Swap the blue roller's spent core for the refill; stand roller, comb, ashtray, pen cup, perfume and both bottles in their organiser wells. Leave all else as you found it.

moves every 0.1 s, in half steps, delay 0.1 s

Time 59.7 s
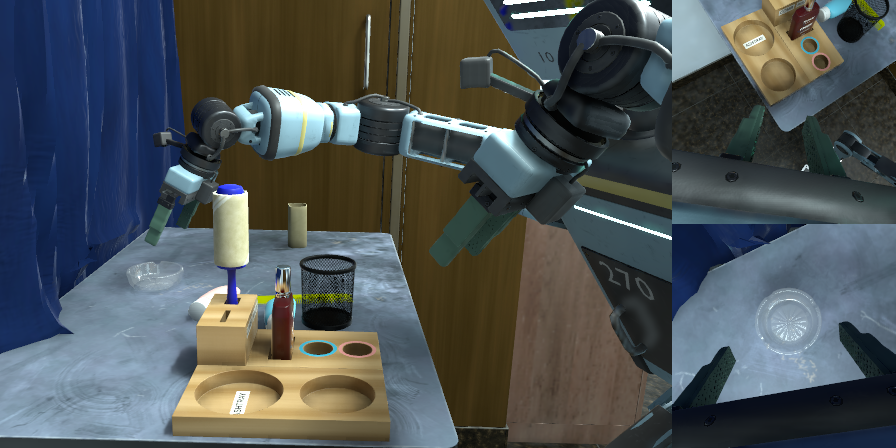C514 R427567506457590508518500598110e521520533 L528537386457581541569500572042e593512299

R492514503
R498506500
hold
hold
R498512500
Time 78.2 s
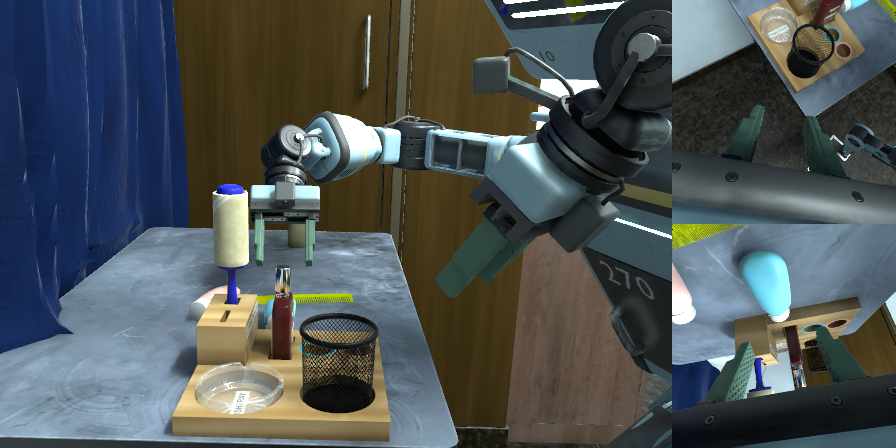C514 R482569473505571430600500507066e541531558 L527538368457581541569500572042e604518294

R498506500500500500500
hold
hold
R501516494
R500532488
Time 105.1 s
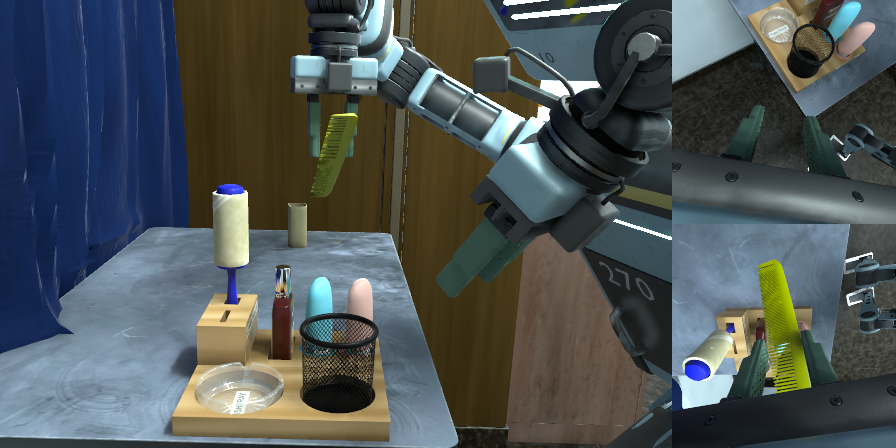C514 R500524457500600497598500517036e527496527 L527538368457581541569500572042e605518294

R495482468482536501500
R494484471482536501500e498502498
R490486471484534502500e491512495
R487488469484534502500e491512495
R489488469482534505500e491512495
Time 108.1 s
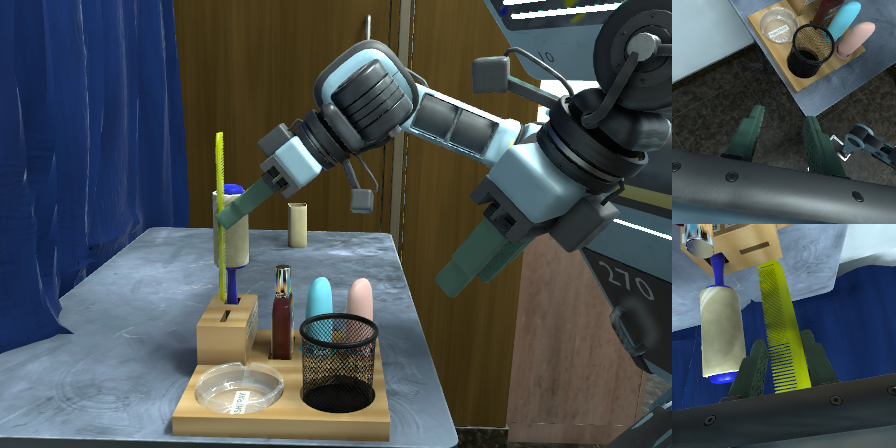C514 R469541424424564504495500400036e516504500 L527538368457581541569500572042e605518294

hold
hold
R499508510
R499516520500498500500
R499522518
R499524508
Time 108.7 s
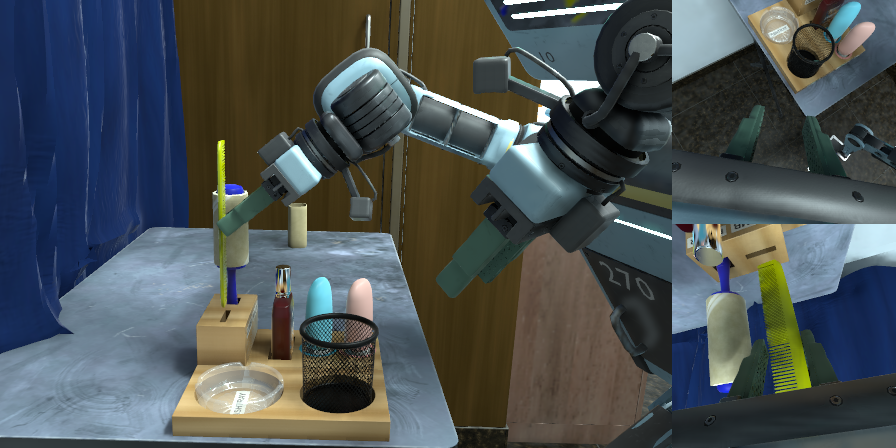C514 R469543426423564504495500400036e516505502 L527538367457580541569500572042e605518294

R500524502
R500526500e498506498
R500534500e498506500
R500542500e495514497
R500548500e493522497
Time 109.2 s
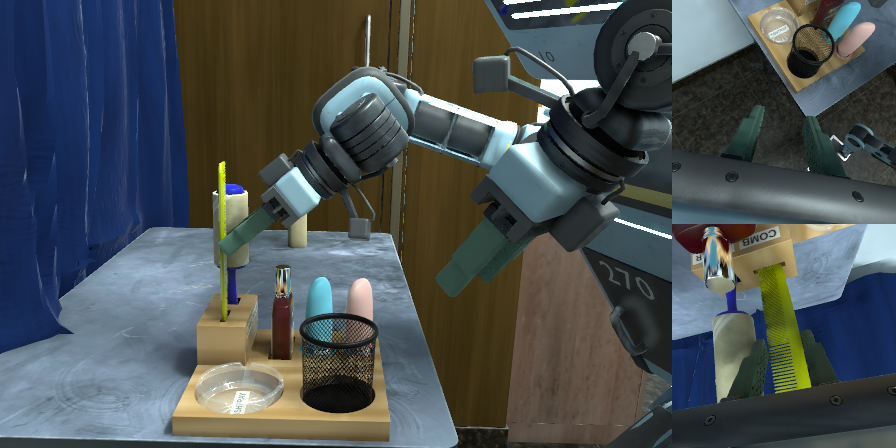C514 R469550428423564503495500400036e515507503 L527538368457581541569500572042e605518294

R500548500e493524495
R500540500e494522499
R500528500
R500520500
R500518500
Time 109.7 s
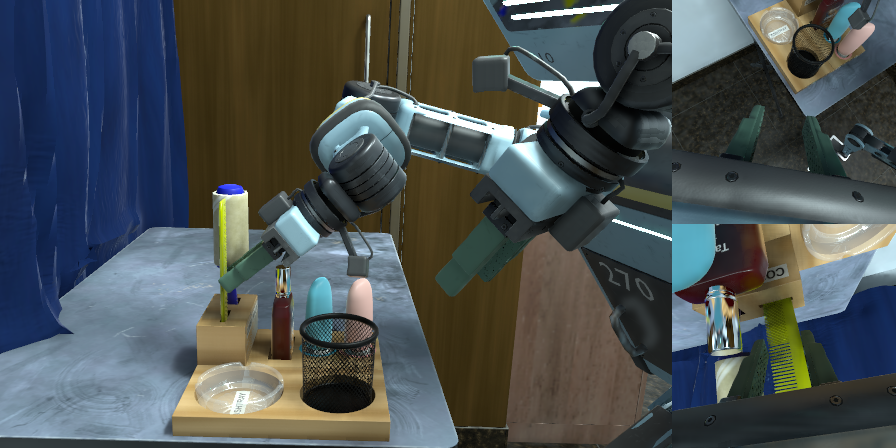C514 R469561428423564503495500400036e514513502 L527538368457580541569500572042e604518294

R500510500
hold
hold
R500500500500500500510
R500500500500500500507
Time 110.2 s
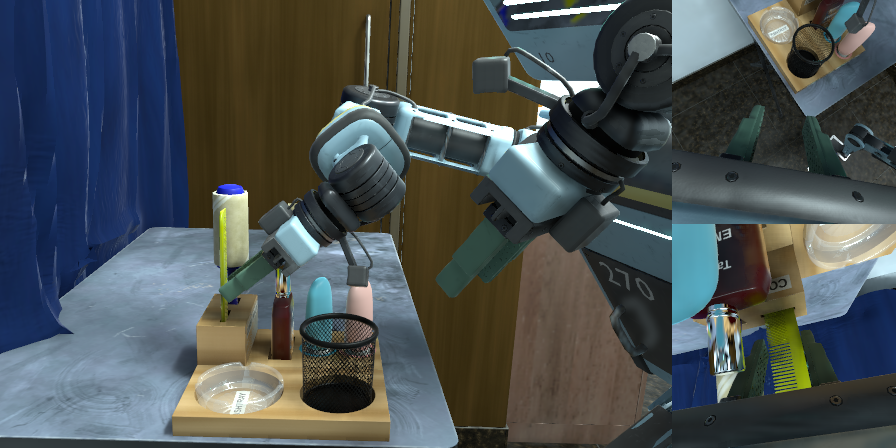C514 R469564428424564503495500400036e513514502 L527538368457581541569500572042e605518294

hold
hold
hold
hold
hold
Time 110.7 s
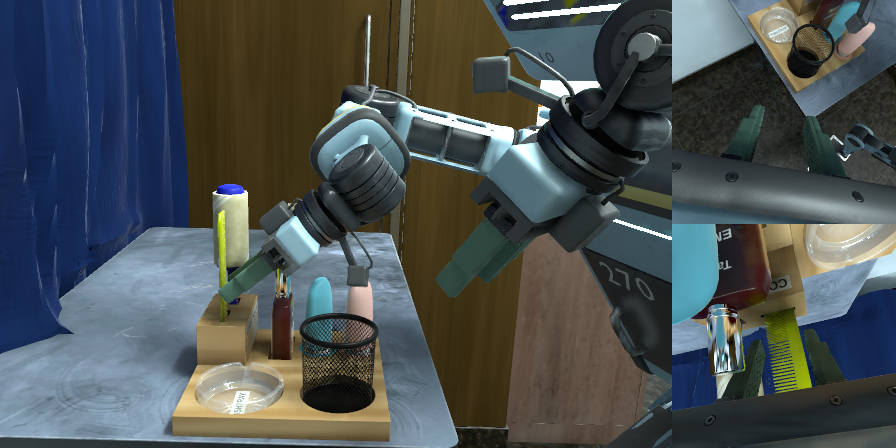C514 R469564428424564503495500400043e513514502 L527538368457581541569500572042e605518294

hold
hold
R502498500 L500500500500500500540
R508484501 L500500500500500500540
R514468500 L500500500500500500540
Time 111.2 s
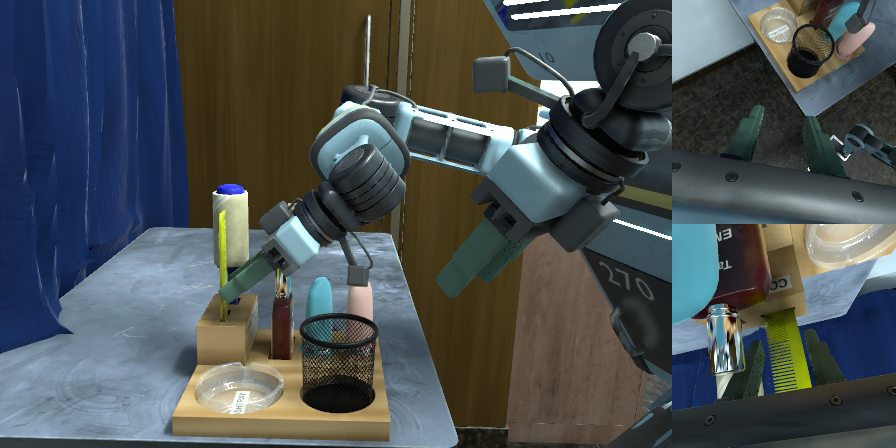C514 R469564428424564503495500400043e513514502 L527538368457581541569500572049e605518294

R524450500 L500500500500500500540
R533440503 L500500500500500500533
R544432508e513460508
R550430513e516456514
R555428514e518456512
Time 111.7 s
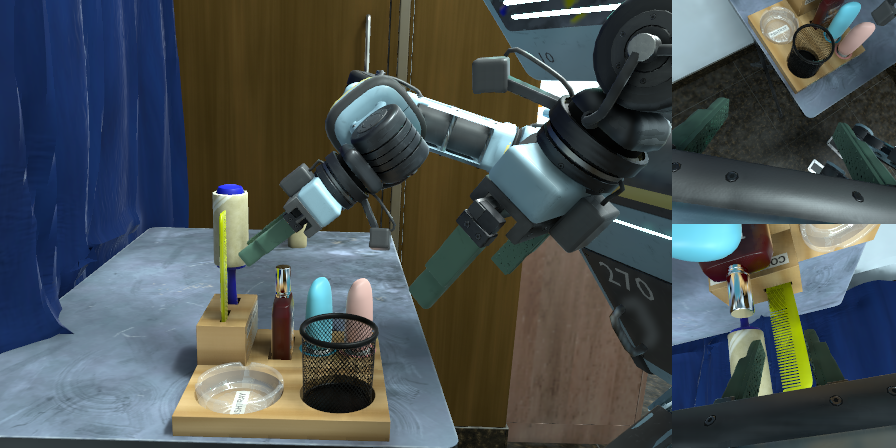C514 R476550429423564503496500400043e515507504 L527538368457581541569500572110e604518294

R555432514500500500540e518458514
R548440513500500500540
R538450511500502500540
R527464508502502500540
R519474505502500500532
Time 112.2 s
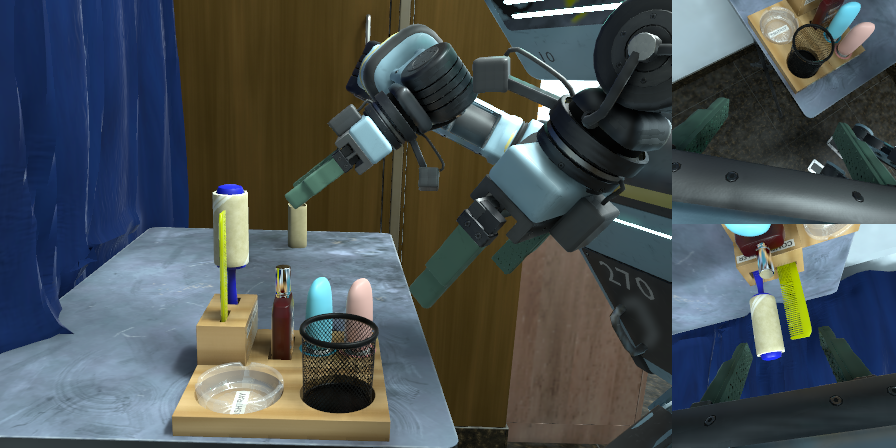C514 R490533432423564503495499400078e520497507 L527538368457581541569500572110e605518294

R510486503
hold
hold
hold
hold
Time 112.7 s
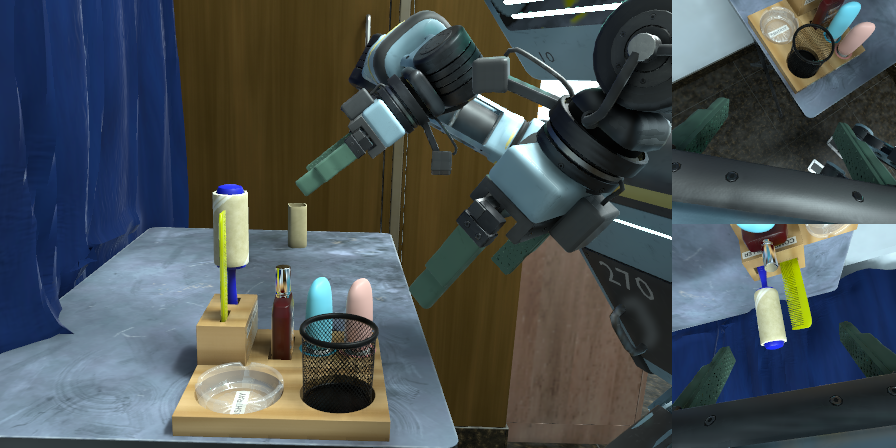C514 R492529433423564504495500400110e521495507 L527538368457581541569500572110e605518294

hold
hold
hold
hold
hold
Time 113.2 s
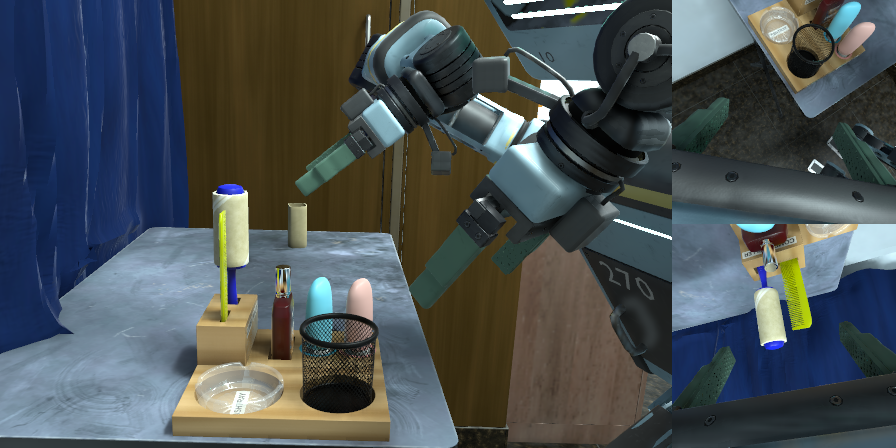C514 R492529433423564504495500400110e521495507 L527538368457581541569500572110e605518294

done
